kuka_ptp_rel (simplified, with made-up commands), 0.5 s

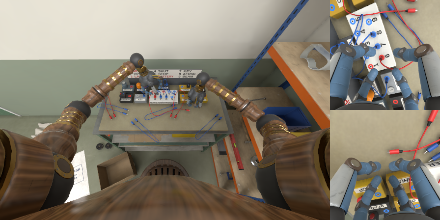R joints 55 52 -95 100 52 -92 17, 634 -236 99, 0 0 -100, 88 48 0, 33, tips 0 -26 178, 26 0 179, 0 27 179, -26 0 178. L joints 39 53 -77 93 64 -90 72, 699 80 192, 0 -29 -96, -91 -40 13, 59, tips 0 39 179, 42 0 179, 0 -39 179, -39 0 179. Torso joints 571. Base. Head 0 60. Camera 105 -2 918, 50 0 -87, 0 -100 0

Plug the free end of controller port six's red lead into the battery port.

R: PTP_REL {A1 -0.16, A2 -0.06, A3 0.04, A4 -0.39, A5 -0.01, A6 0.16, A7 -0.17}
R: GRIP(33.1)
L: PTP_REL {A1 19.50, A2 -12.81, A3 -2.77, A4 11.16, A5 10.84, A6 5.73, A7 -32.60}
L: GRIP(58.5)
L: SET_index({index_x -1.2, index_y 0.3, index_z 0.3})
